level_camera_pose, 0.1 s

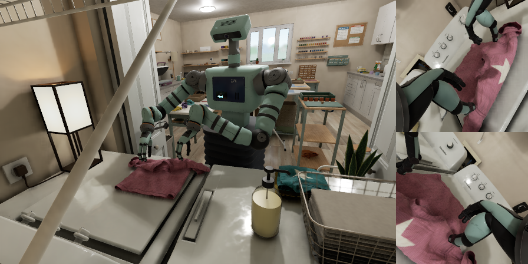R -250 392 762, -3 99 -14, -17 -15 -97, 39, tips 13 13 105, 18 65 105, 3 65 105. L -83 391 759, -5 100 -8, 57 9 82, 39, tips 13 -13 104, 17 -65 105, 3 -66 105. Base. Camera 470, -2 35 94, 100 6 0
R438598441497599486483485403039t500500500i500500500m500500500 L479598440495600492557509582039t500500500i500500500m500500500 B500500500

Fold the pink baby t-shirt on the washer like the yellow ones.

R438599441498599490484490402039 L478598439496600494556507582040
